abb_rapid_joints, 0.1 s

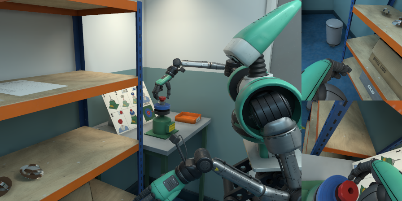R joints -13 100 26 91 120 -63 -37, 507 -435 228, -2 -1 -100, 80 60 -2, 54, tips 15 13 124, 24 83 126, 6 83 125, -10 41 61, -21 40 56. L joints -18 5 21 144 16 -70 67, 415 303 76, 53 -48 -71, -54 -83 16, 96, tips 15 12 123, 21 -106 124, 4 -106 125, -13 -107 122, -28 -104 102. Torso joints 204. Base. Camera 246 1010 569, 22 -95 -24, -97 -23 0
T_ROB_R: MoveAbsJ [-12.6,99.6,25.7,90.7,119.6,-62.9,-36.5], vmax, fine, tool0;
T_ROB_R: g_MoveTo 54.4;
T_ROB_R: Set_thumb [14.9,13.2,124.3];
T_ROB_R: Set_index [23.6,82.6,125.5];
T_ROB_R: Set_middle [5.8,82.6,125.3];
T_ROB_R: Set_ring [-9.9,41.1,61.2];
T_ROB_R: Set_little [-21.3,39.6,55.7];
T_ROB_L: MoveAbsJ [-17.7,5.4,21.2,143.8,16.0,-69.6,67.0], vmax, fine, tool0;
T_ROB_L: g_MoveTo 96.0;
T_ROB_L: Set_thumb [15.0,12.0,123.1];
T_ROB_L: Set_index [21.1,-105.7,124.2];
T_ROB_L: Set_middle [4.0,-106.2,125.3];
T_ROB_L: Set_ring [-12.6,-106.9,121.5];
T_ROB_L: Set_little [-28.2,-104.4,102.2];
Set_torso [204.3];
Set_base [0.0,0.0,0.0];

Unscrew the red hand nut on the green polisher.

T_ROB_R: MoveAbsJ [-2.2,91.4,21.9,102.7,91.5,-62.9,3.6], vmax, fine, tool0;
T_ROB_R: g_MoveTo 52.1;
T_ROB_R: Set_thumb [14.5,12.5,124.3];
T_ROB_R: Set_index [23.5,80.5,125.5];
T_ROB_R: Set_middle [6.8,80.8,125.3];
T_ROB_R: Set_ring [-9.9,41.1,62.9];
T_ROB_R: Set_little [-21.4,40.1,57.1];
T_ROB_L: MoveAbsJ [-17.6,5.4,21.1,143.8,15.9,-69.7,67.0], vmax, fine, tool0;
Set_base [0.1,0.1,0.0];
